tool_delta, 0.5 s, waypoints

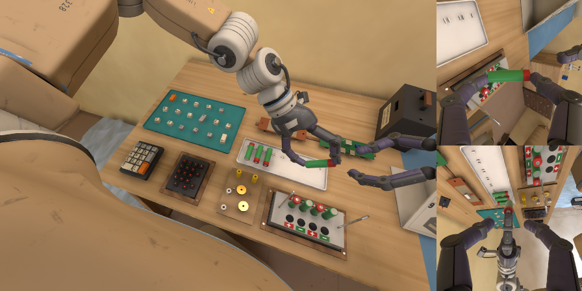R 273 313 175, -52 77 37, -58 0 -82, 43, tips 0 -30 146, 0 30 147. L 223 368 210, 62 66 -43, 55 -75 -35, 59, tips 0 38 146, 0 -37 146. Base. Head 35 56. Camera 523, 0 83 56, 100 0 0

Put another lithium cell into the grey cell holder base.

R500501501500500500501t500500500i500500500 L499501501498500503485t500482496i500526494 B500500500
